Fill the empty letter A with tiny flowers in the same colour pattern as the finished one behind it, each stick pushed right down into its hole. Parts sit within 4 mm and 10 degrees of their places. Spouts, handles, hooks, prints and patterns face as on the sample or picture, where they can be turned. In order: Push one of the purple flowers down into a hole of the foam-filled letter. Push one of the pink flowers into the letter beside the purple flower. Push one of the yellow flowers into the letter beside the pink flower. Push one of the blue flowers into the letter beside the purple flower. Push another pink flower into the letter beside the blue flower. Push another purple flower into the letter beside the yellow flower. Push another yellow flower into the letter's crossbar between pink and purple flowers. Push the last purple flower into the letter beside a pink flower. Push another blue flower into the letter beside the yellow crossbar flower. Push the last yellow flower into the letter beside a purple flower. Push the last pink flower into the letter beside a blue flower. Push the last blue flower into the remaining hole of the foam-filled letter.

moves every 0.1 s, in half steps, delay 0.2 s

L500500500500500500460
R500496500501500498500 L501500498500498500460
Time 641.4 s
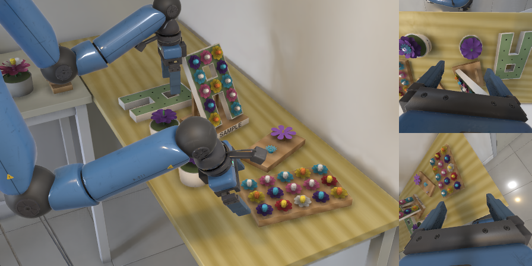C533 R517681468539584537506538408094e417654440 L475682589500600500474500597094e406648557

R503490500501500496500 L504500495500496500460
R507482500500502490500 L504500495500496500500
R510472500501504486500 L502500497500498500460
R508476499501502488500 L500500497500500500461
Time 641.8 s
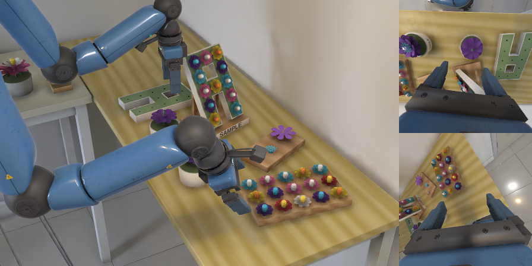C533 R518679468543582537507538408094e417655439 L476682589500600500472500596064e406648557

hold
R500498500
hold
hold
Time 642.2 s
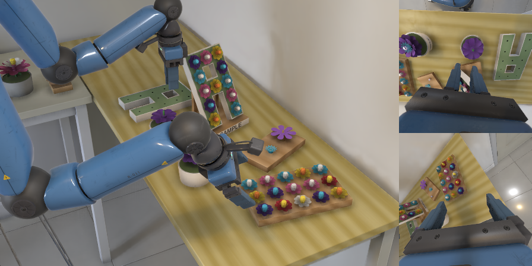C533 R519675468547580537508538408094e416655439 L476682588500600500472500596025e406648557

hold
R500494500500502497500 L501498498500496500500
R503484500500502493500 L503496492498492499500
R506472499501502488500 L507492485496486495500
R508460499502502484500 L508488476496480492500
R508454499503504482500 L512486469495474491500
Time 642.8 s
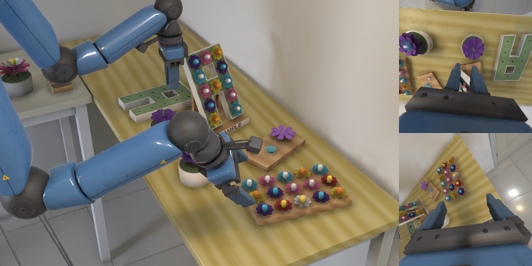C533 R519673468551578537509538408094e415655439 L476682587501600499467501595025e406648557

R508452499503504480500 L516484462493470490500
R508460499502502481500 L518484461493468490500
R506468499501502486500 L516484459490466490500
R504478501500502490500 L516482459490466490500
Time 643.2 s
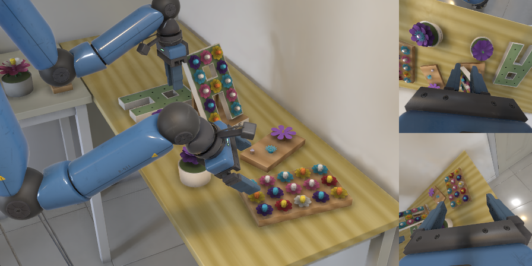C533 R521663468562569537512538408094e412655439 L479678580509600496449508585025e405649554

R503486500 L519482459489466489500
R501494498501500498500 L518482461487466490500
L518482461486466492500
L519482459486466492500
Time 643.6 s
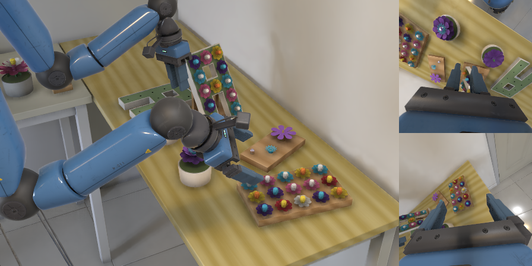C533 R522659468566565536513538408094e411655439 L483675571518598492429519568025e403650552

L517484458486468492500
L516482459485468491500
L518482461485468491500
L518482461483468492500
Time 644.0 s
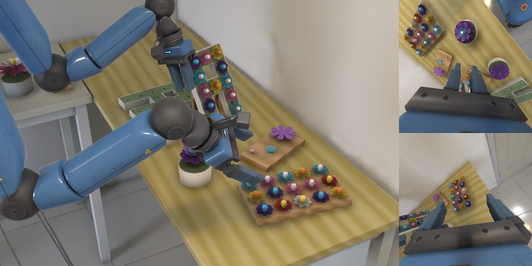C533 R522659468566565537513538408094e411655439 L487671561527595487416530545025e402651550

L516482459482468494500
L516480459482468494500
L519480459480468493500
L516482459480470493500
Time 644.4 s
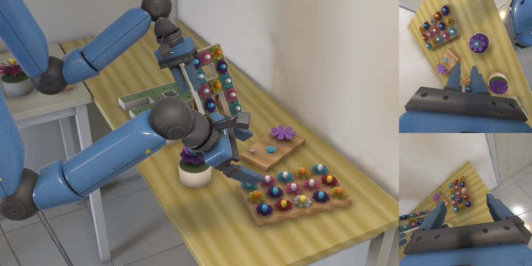C533 R522659468566565537513538408094e411655439 L491667553536592483410539518025e401651548

L516482459479470494500
L518480461479470494500
L518480461479470494500
L516482459476472495500
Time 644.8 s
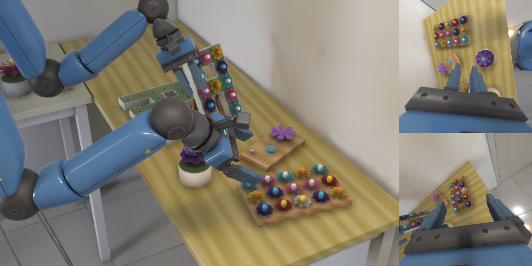C533 R522659468566565537513538408094e411655439 L495663543545587479411544490025e400652546

L516482459476472495500
L518480461475472496500
L516480459475472496500
L516480459475474496500
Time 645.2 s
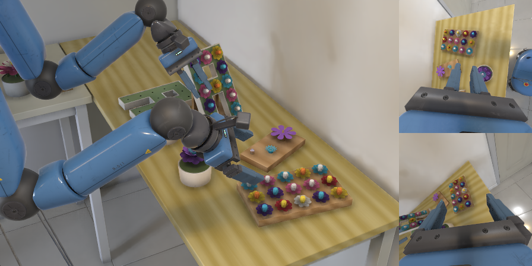C533 R522659468566565537513538408094e411655439 L499658534554581476418543463025e399652544

L516482459474474498500
L518480461472474496500
L518480461472474496500
L516480459472476496500
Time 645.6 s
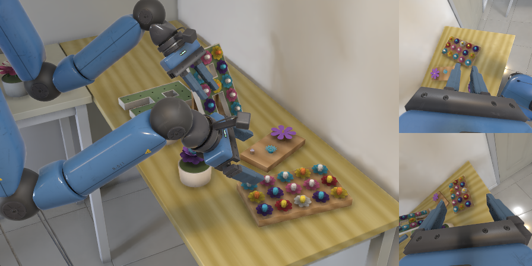C533 R522659468566565537513538408094e411655439 L503654525561574472429535439025e399652542

L516480459472478496500
L515480461471478498500
L516480462471478498500
L514484465474480498500
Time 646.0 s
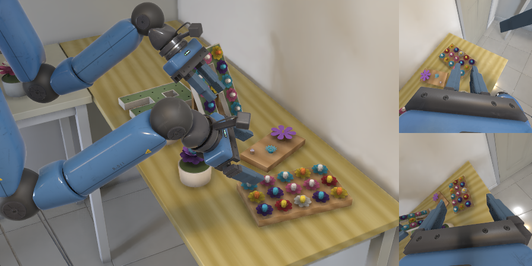C533 R522659468566565537513538408094e411655439 L507650516568567469443521421025e399652540

L510486470478484499500
L510488477483488499500
L506490482486492499500
L504494488490494500500
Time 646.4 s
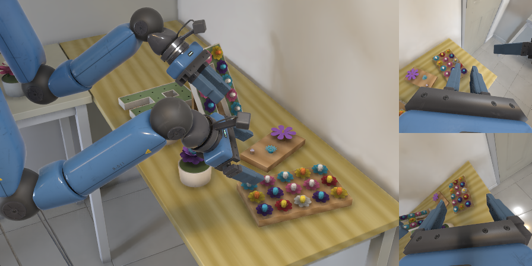C533 R522659468566565537513538408094e411655439 L510646509573560467455506411025e399652538

L502496494494496501500
hold
hold
hold
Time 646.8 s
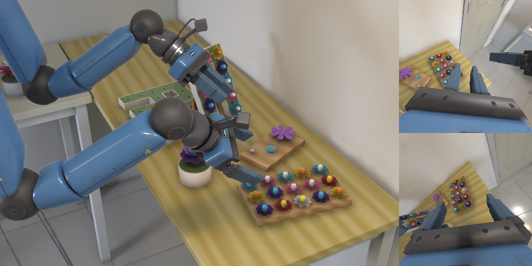C533 R522659468566565537513538408094e411655439 L511645507574558466459500409025e399652538

B502500499
B507500496
L501500498 B515500492
B522501488
B527501485
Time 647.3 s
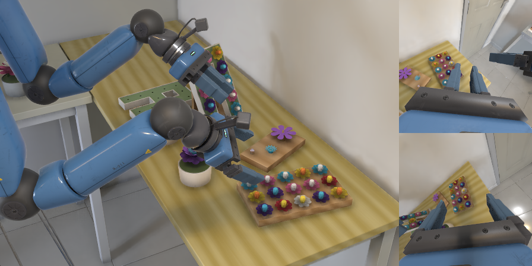C533 R523659467567565536513538408094e414655439 L512645506574558466458500409025e403652538

B530501483
B531500482
L500500500 B529500483
B525500486
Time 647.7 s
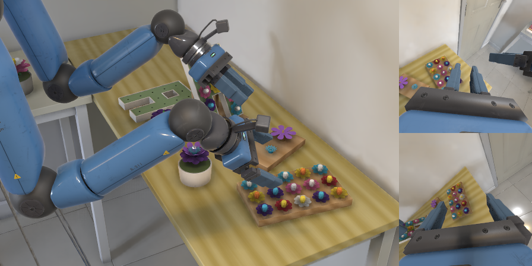C533 R535659463568565533508538408094e424655441 L526645503572558462454500411025e418652540

B519501489
B513500492
hold
hold
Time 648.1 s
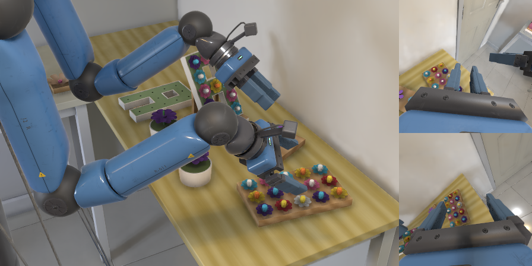C533 R544659459570565530504538408094e431655441 L537645499570558459450500413025e429652540

hold
hold
hold
hold
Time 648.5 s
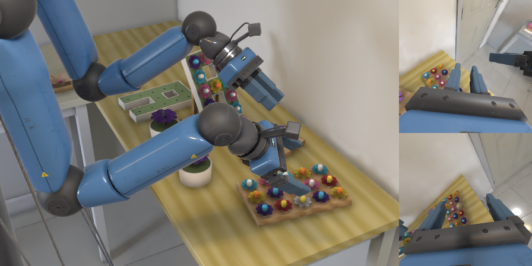C533 R544659458570565530504538408094e431655441 L537645498571558459450500413025e429652540

hold
hold
hold
R497498501
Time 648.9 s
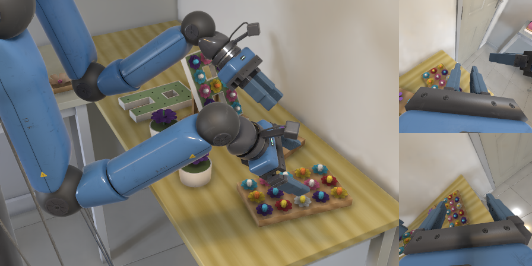C533 R544659459570565530504538408094e431655441 L537645498570558459450500413025e429652540

hold
R500504500 L500504500
R500516500e500516500 L500516500e500516500
R500528500e500532500 L500528500e500532500
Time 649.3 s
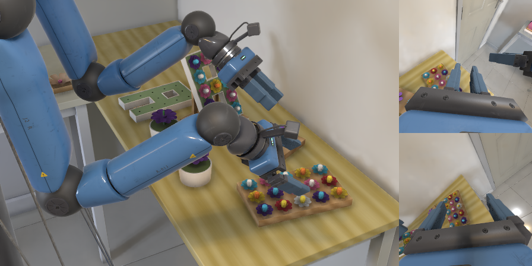C533 R544659459570565530504538408094e431655441 L537645498571558459450500413025e429652540

R500538500e500540500 L500538500e500540500
R501546498e497540501 L500546500e497540501
R500550500e496540500 L500550500e494542501
R497542501e497540501 L500542500e499540502
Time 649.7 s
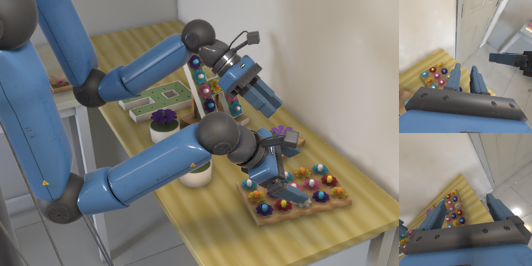C533 R544667459570565530504538408094e431663441 L537653498571558459450500413025e429660541

R497538501e500540500 L500538500e500540500
R500538500e500540500 L500538500e500540500
R500540500e500540500 L500540500e500540500
R500540500e500540500 L500540500e500540500
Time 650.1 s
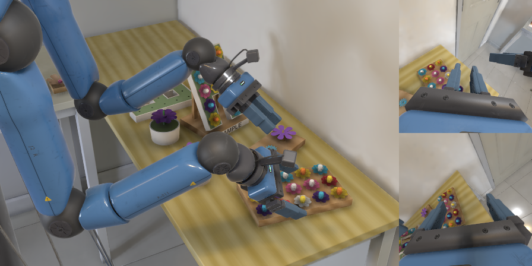C533 R544677459570565530504538408094e430672441 L537663498571558459450500413025e429669541

R500540500e500540500 L500540500e500540500
R500538500e500540500 L498538499e500540500
R500538500e500540500 L497538501e500540500
R500538500e500540500 L499538502e500540500
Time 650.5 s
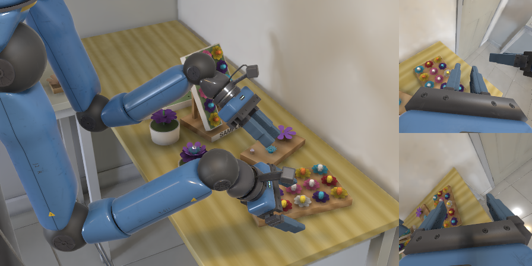C533 R544686459570565530504538408094e430681441 L537672498571558459450500413025e428678541

R500538500e500540500 L500538500e500540500
R500536500e500540500 L500538500e503540499
R500532500e503540499 L500534500e503540499
R500526500e504538500 L500524500e507536497
